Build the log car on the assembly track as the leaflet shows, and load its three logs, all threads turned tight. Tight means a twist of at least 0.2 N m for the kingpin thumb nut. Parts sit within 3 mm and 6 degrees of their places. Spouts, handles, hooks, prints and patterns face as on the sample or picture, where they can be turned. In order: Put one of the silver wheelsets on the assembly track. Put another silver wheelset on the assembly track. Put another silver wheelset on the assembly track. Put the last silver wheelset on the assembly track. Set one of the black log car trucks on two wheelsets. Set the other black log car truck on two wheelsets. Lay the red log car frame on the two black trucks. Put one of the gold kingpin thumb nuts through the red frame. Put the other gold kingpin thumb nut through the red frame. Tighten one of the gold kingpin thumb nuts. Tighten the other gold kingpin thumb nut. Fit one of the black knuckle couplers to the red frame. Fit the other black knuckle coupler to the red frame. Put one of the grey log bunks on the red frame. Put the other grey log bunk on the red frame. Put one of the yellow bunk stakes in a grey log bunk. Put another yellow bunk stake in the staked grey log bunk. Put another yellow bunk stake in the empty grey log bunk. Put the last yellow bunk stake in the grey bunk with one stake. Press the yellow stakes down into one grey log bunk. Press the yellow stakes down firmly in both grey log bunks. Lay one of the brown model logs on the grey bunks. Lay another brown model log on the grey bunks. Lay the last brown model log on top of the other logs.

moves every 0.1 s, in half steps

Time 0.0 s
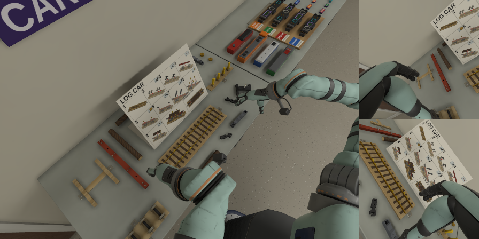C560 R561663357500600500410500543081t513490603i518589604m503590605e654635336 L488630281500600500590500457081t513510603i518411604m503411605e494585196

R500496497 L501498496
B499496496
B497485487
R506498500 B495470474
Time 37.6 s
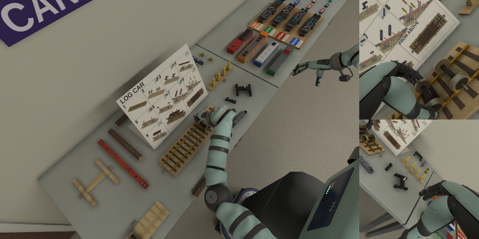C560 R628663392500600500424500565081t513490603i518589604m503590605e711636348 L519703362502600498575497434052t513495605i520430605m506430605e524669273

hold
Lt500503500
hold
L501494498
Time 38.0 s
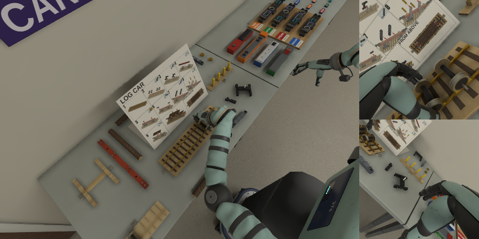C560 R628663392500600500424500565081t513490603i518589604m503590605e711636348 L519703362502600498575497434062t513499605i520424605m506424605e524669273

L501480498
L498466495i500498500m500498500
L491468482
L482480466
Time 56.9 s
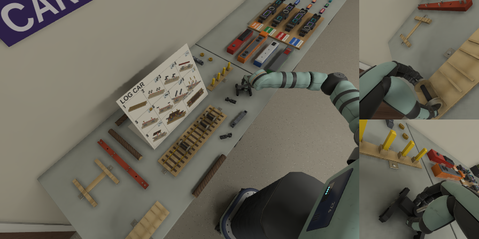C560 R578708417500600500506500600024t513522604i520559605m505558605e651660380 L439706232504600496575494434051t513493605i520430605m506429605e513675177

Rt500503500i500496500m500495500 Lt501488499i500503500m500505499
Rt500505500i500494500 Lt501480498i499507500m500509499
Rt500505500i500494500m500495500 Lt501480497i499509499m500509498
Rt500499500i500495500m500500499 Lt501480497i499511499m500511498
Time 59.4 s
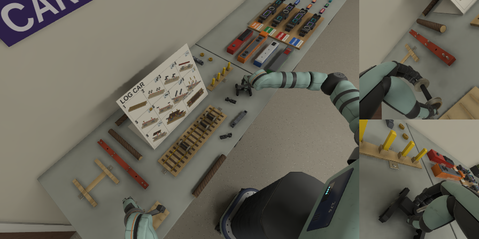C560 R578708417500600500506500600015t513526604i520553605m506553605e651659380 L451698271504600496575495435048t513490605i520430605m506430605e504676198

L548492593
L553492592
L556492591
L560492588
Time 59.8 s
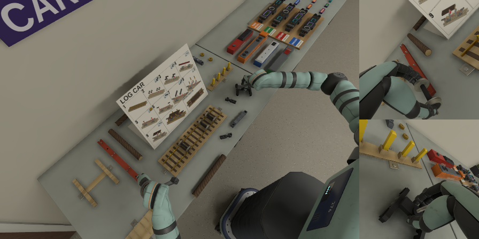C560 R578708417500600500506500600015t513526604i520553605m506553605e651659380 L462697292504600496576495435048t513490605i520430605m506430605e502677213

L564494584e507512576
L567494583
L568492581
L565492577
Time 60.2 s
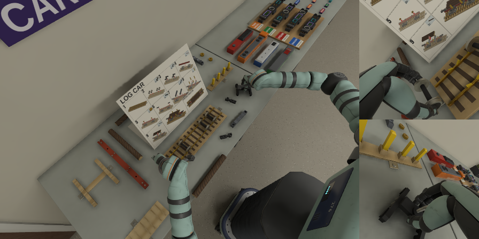C560 R578708417500600500506500600015t513526604i520553605m506553605e651659380 L475696309504600496576495435048t513490605i520430605m506430605e504679229

L556492566
L544496550
L527502530
L513510514
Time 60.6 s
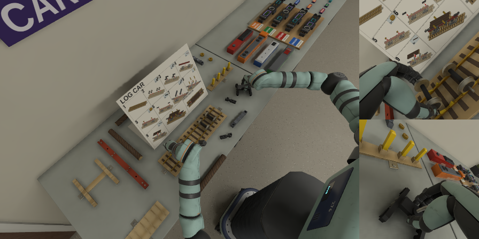C560 R578708418500600500506500600015t513526604i520553605m506553605e651659380 L486696323504600496576495435048t513490605i520430605m506430605e507679240

L505506503
hold
hold
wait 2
L500496496
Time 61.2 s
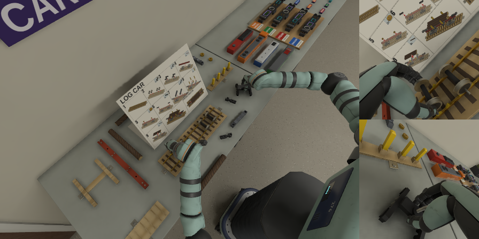C560 R578708418500600500506500600015t513526604i520553605m506553605e651659380 L487698324504600497575495435048t513490605i520430605m506430605e507679240

L498496495
hold
hold
hold
L502500496
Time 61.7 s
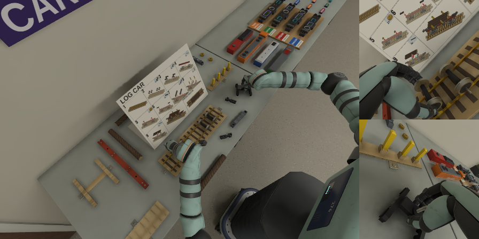C560 R578708418500600500506500600015t513526604i520553605m506553605e651659380 L487698324504600497575495435048t513490605i520430605m506430605e507679240

Rm499490496 L502504496
L502510496
L502518496
L502520496
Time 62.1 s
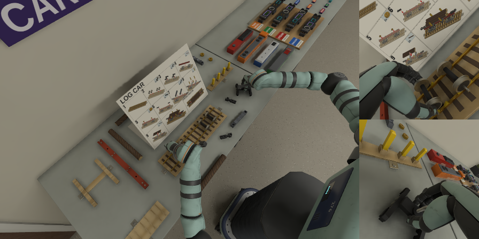C560 R578708418500600500506500600015t513526604i520553605m505553605e651659380 L487701323504600497575495435048t513490605i520430605m506430605e508681239

L501518498t500480497i500510499
L501510498
hold
hold
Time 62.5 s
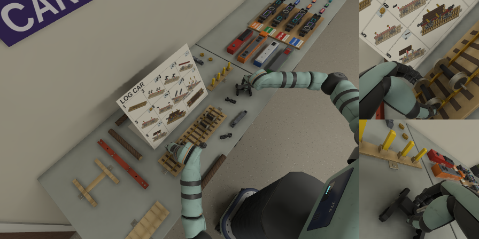C560 R578708418499600500506500600015t513526604i520553605m505553605e651659380 L487703324504600497575495435048t513490605i521430605m506430605e508682239

R497484496500498500500 Lt500490499i499505500m500505499
R495472493500492500500 Lt501500500i499500500m500501500
R484472483500476500500 Lt500501500i500499500m500499500
R471474469500458500500 Lt500501500i500498500m500498500
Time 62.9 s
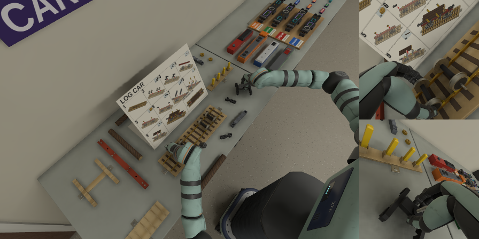C560 R576705416500600500497500600015t513526604i520553605m505553605e652658381 L487703324504600497575495435051t513492605i520429605m506429605e508682239

R457472457500442500500 Lt500502500i500498500m500498500
R448468448500430500500 L500496496t500502500i500497500m500497500
R447468447500426500500 L499482497t500506500i500495500m500495500
R447468447500424500500 L501464498t500505500i500497500m500497500
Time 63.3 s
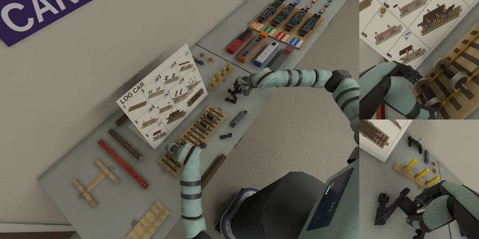C560 R566699406500600500449500586015t513526604i520553605m505553605e653656381 L487702323504600497575495435057t513495605i520426605m506426605e508681239

R446470444499424502500 L501448498t500503500
R446472444499424502500 L501436498m499500500
R443476445499424502500 L502430496
R443480445497424501500 L502428496
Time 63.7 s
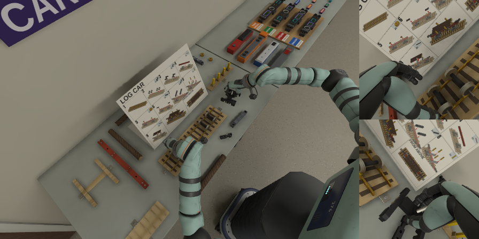C560 R553694394500600500410500544015t513526604i520553605m505553605e648656382 L487690323504600497575495435061t513498605i520424605m505424605e506676242

R444484443498424499500 L501440498
R444488443500424500500 L501458498
R442492442499424502500 L500478496
R442494442499424502500
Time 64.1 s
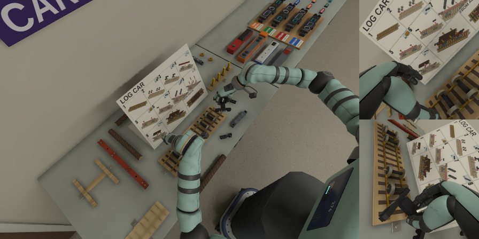C560 R541692382501600499401500488015t513526604i520553605m505553605e635658381 L487680323504600497575495434061t513498605i520424605m505424605e504672244

R442496442500424500500
R442498442500426500500
R450498449501434503500
R460500456501444503500 L501496498
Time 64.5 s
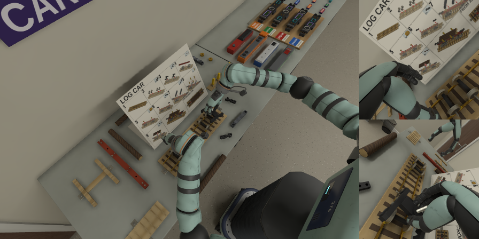C560 R528692371500600499422500438015t513526604i520553605m505553605e616659375 L487681323504600497575495435061t513498605i520424605m505424605e504672244

R475506471502464501500
R490510485502482501500
R498506495
hold
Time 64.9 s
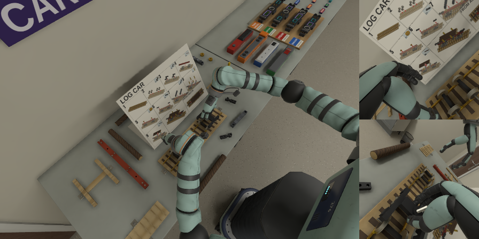C560 R524694367500600500435500424015t513526604i520553605m505553605e608659372 L487680323504600497575495435061t513498605i520424605m505424605e504671244

hold
hold
R502500496500498500500
R502504496499496502500
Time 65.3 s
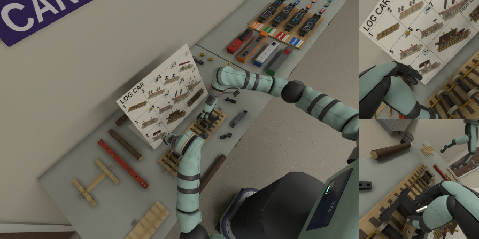C560 R524695367500600500436499424015t513526604i520553605m505553605e608659371 L487680323504600497575495435061t513498605i520424605m505424605e504671244

R504514497t500517494m500490495
R504524497
R503526499
R501524498
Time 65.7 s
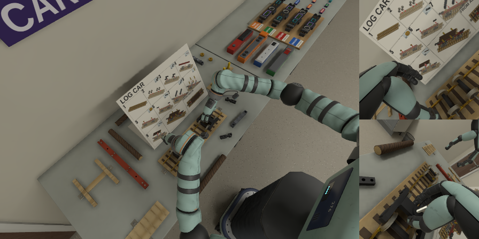C560 R524700367499600499436499423015t513526604i520553605m506553605e608662371 L487680323504600497575495435061t513498605i520424605m505424605e504671244

R501514498
hold
hold
R504496497
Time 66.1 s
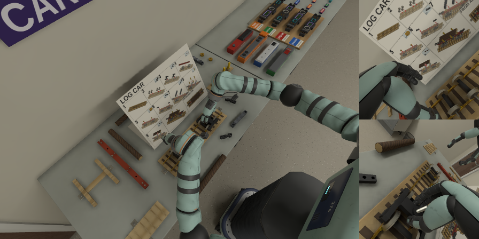C560 R524702367499600499436499423015t513526604i520553605m506553605e608663370 L487680323504600497575495435061t513498605i520424605m505424605e504671244

hold
Rt500509498i499496499m499495498 L504488497
R501496498500498500500t499500500i500499500m500499500 L502472496
Rt500499500i500501500m500501500 L501452498
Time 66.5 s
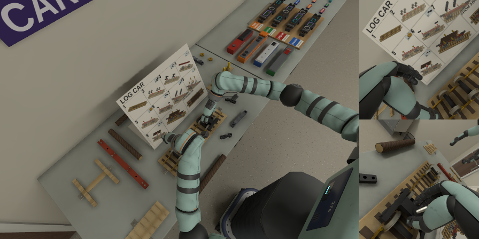C560 R524702367499600499437499423017t513524605i520554605m506553605e608663370 L487677323504600497575495435061t513498605i520424605m505424605e503670245

Rt500499500i500502500m500502500 L503436499
Rt500499500i500503500m500502500 L503438499
Rt500498500i500503500m500503500 L503450499
R503486499t500495500i500505500m500505500 L502466496
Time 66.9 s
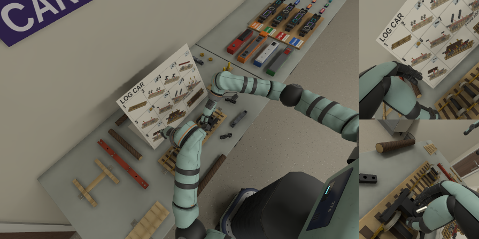C560 R524702367499600499437499423022t513522605i520557605m506556605e608663370 L487665324504600497575495434061t513498605i520424605m505424605e501662248

R503470499 L502484496
R502452496
R502434496
R501418498m500501500
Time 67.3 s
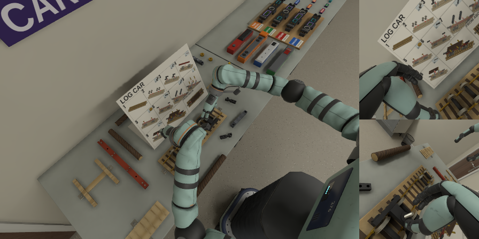C560 R524690367499600499437499423029t513519605i520560605m506560605e608658372 L487665323504600497575495435061t513498605i520424605m505424605e501661248

R501406498
R504402497
R504406497
R501422498
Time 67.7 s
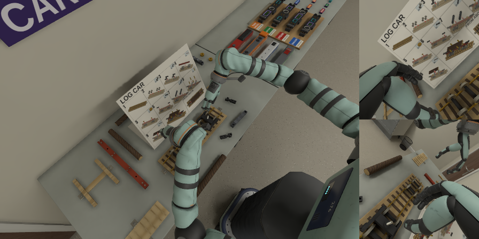C560 R524670367499600499437499423030t513518605i520560605m506561605e607647374 L487665323504600497575495435061t513498605i520424605m505424605e501661248

R501442498
R502464496
hold
R503496499
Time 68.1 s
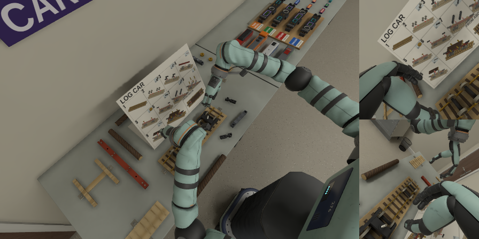C560 R524664367499600499437499423030t513518605i520560605m506561605e605642374 L487665323504600497575495435061t513498605i520424605m505424605e501661248

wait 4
R502496496 L504496497
hold
hold
hold
B502497502
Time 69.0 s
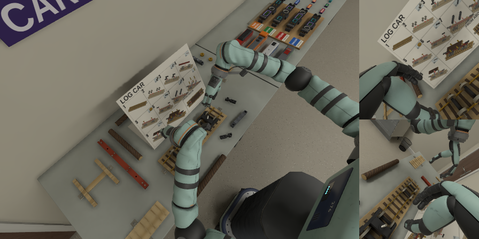C560 R524664367499600499437499423030t513518605i520560605m506561605e605642374 L487664323504600497575495435061t513498605i520424605m505424605e501661248

B509489510
B519478520
L501500510498500499500 B527468528
B534461534
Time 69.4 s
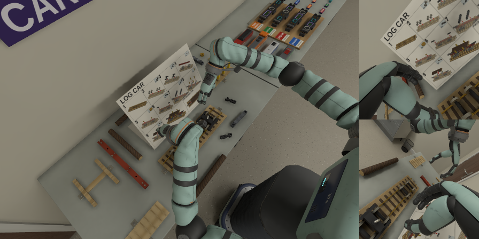C560 R518664372499600500441499419030t513518605i520560605m506561605e599642384 L483664326504600497579495439061t513498605i520424605m505424605e501661253

B537458538
B537458538
B534461535
B528468529
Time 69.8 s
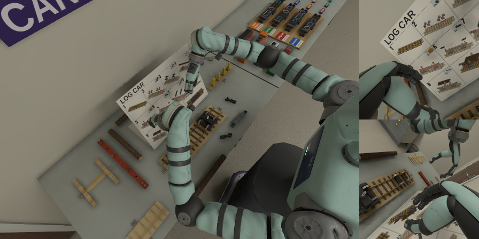C560 R504664386499600499450499413030t513518605i520560605m506561605e583642405 L475665337505600497585494448061t513498605i520424605m505424605e501661264

B520477520
B510488511
hold
hold
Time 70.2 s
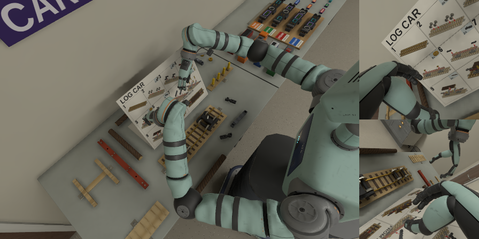C560 R499664389499600499454499411030t513518605i520560605m506561605e577642412 L471665339505600497587494452061t513498605i520424605m505424605e501661267

hold
hold
hold
hold
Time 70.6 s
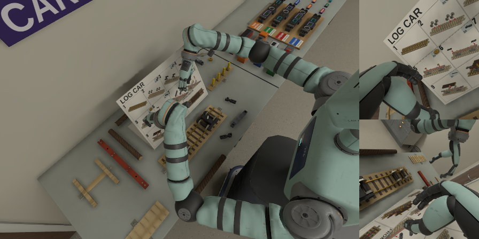C560 R499664388499600499454499411030t513518605i520560605m506561605e577642412 L471664338505600497587494452061t513498605i520424605m505424605e501661267

L503496500
hold
hold
hold
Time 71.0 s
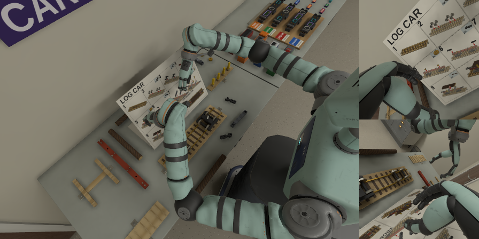C560 R499664388499600499454499411030t513518605i520560605m506561605e577642412 L472664338505600497587495452061t513498605i520424605m505424605e501661268

R500506500 L500506500e492494494
R500522500e492530501 L502522501e478488476
R500540500498500499500e489550507 L500538500e469490469
R500548500e491558511 L498548499500500497500e469494469
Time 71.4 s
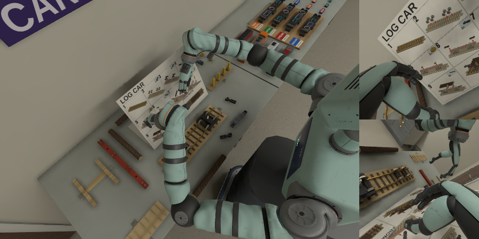C560 R499670389500600499454499411030t513518605i520560605m506561605e576648413 L472670339505600497587495452061t513498605i520424605m505424605e497659263

R500548500e493556512 L500548497e471494473
R504538498e493548515 L503538497500500500500e475490477
R507522495502500501500e493540515 L507522498e477486484
Re493524512 L507502498502500501500e482476487
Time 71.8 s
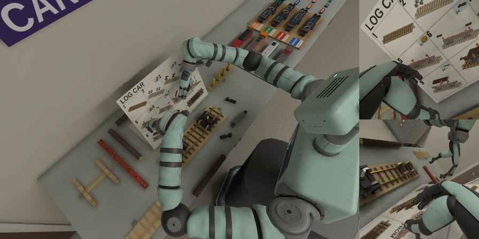C560 R499679389500600499454499411030t513518605i520560605m506561605e576660417 L471680339505600497587494452061t513498605i520424605m505424605e491657257

R505494497 L505492497e492478491
R504492498
hold
hold
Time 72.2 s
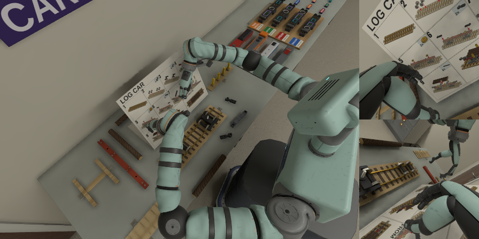C560 R499678388500600499454499411030t513518605i520560605m506561605e576660418 L472679338505600497587494452061t513498605i520424605m505424605e490653256

R517498511500508500500t500499500i500501500m500501500 L500480500
R532496527500516500500 L496460499t500497500i500502500m500503500
R552490544500526500500 L490452494502494501500t500492500i500508500m500508500
R569488555500534500500t500499500 L479450488502484501500t500495500i500503500m500505500
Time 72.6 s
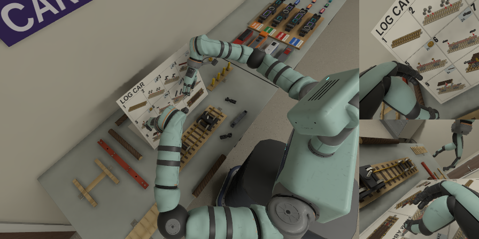C560 R504678392499600499446499416031t513518605i520561605m506562605e584661424 L471674338505600497588494452058t513497605i520425605m505426605e490649256

R578488563500536500500 L456462478504462501500t500494500i500502500
R580488567500540500500 L432476469506442502500t500499500i500502500m500502500
R574490570498544499500 L419490463506432502500t500496500i500504500m500505500
R568490575498546499500 L413500461506428502500t500496500i500505500
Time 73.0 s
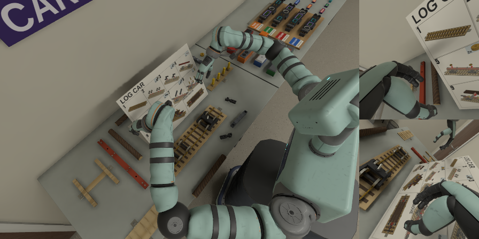C560 R522676409498600499421498439032t512517605i520561605m506562605e607658433 L456667332504600503599496490047t513491605i520431606m505432605e490643257

R553492583500550497500 L413512461506428505500t500496500i500505500
R533496591500554497500 L416522461505428507500t500496500i500502500m500502500
R505502593501558498500 L420532462505428507500t501488498i499506499m500506498
R478506594501558498500 L425544465504430508500t500499500i500502500m500501500
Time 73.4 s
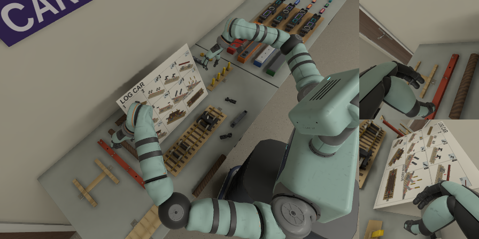C560 R530676429500600499403499476032t512517605i520561605m506562605e621654434 L437671324498600508590498543036t513484604i520435605m505436605e491642263

R454508586500552500500 L436556470502434507500i500499500
R437512578502546501500 L448562475502444507500i500498500
R428514570503544500500 L464570480500468506500i500499500
R425514565503542500500 L480572486500488503500
